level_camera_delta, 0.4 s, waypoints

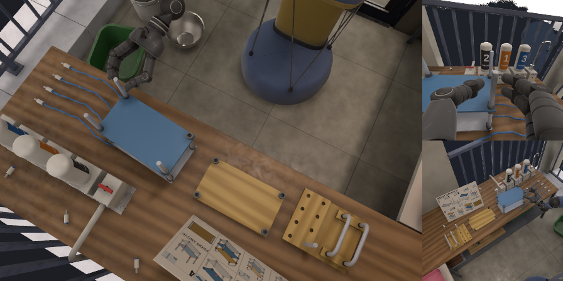R -272 864 449, -59 30 -75, -79 -2 61, 34, tips 0 -28 176, 15 27 178, -15 29 178. Base. Camera 1112, 0 96 28, 100 0 0

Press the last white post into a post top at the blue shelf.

R540500550512495491509t500495500i500505500m500503500 B500500501
